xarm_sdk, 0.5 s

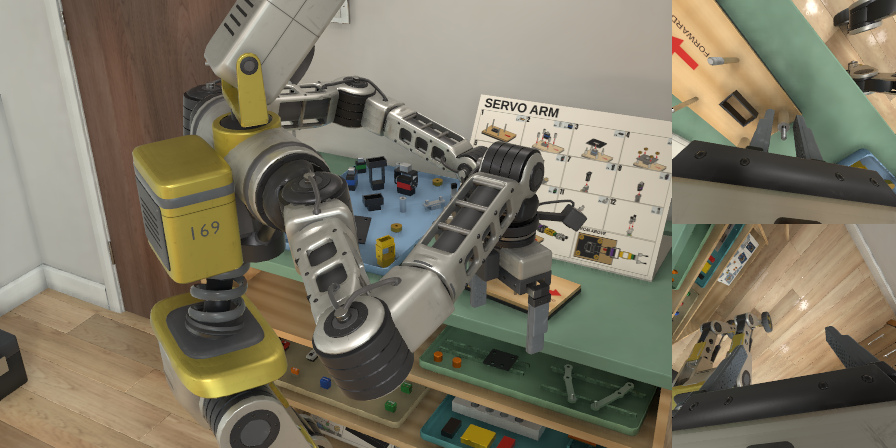R 220 -409 249, 0 0 -100, 0 -100 0, 110. L 457 2 43, 0 0 -100, -88 48 0, 28. Base. Camera -344 -1146 876, 37 81 -46, 90 -44 -6
right.set_servo_cartesian([220.0, -409.0, 249.0, -180.0, 0.0, 0.0])
right.set_gripper_position(850)
left.set_servo_cartesian([456.6, 2.4, 43.2, 179.8, 0.0, -118.7])
left.set_gripper_position(216)
base.move(0.0, 0.0, 0.0)

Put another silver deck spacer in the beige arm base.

right.set_servo_cartesian([219.7, -408.7, 249.1, -180.0, 0.0, 0.0])
left.set_servo_cartesian([456.4, 2.7, 66.9, 179.8, 0.0, -118.6])
